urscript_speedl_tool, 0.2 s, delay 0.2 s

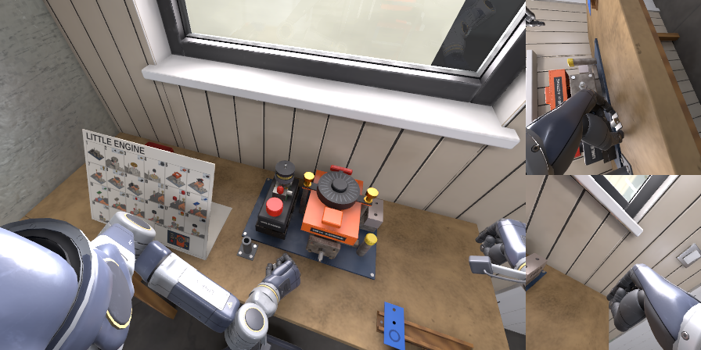R 489 501 233, 19 91 37, 39 -41 83, 0, tips 21 44 80, 17 48 125, 6 44 74, -10 40 66, -22 38 60. L 43 685 244, -18 64 75, -97 0 -23, 18, tips 15 -25 125, 15 -72 126, 6 -44 74, -10 -41 66, -21 -39 60. Base. Camera 689, 0 76 65, 100 0 0

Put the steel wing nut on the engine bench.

speedl(in_tool([0.000, 0.000, 0.000, 0.00, 0.00, 0.00]), a=5) # right
rq_move(255) # right
set_thumb([0.000, 0.000, 0.000]) # right
set_index([0.000, 0.000, 0.000]) # right
set_middle([0.000, 0.000, 0.000]) # right
set_ring([0.000, 0.000, 0.000]) # right
set_little([0.000, 0.000, 0.000]) # right
speedl(in_tool([0.000, 0.000, 0.000, 0.00, 0.00, 0.00]), a=5) # left
rq_move(250) # left
set_thumb([0.000, -0.001, 0.000]) # left
set_index([0.000, 0.000, 0.000]) # left
set_middle([0.000, 0.000, -0.010]) # left
set_ring([0.000, 0.000, -0.015]) # left
set_little([-0.003, 0.000, -0.017]) # left
set_base([0.000, 0.000, 0.00])
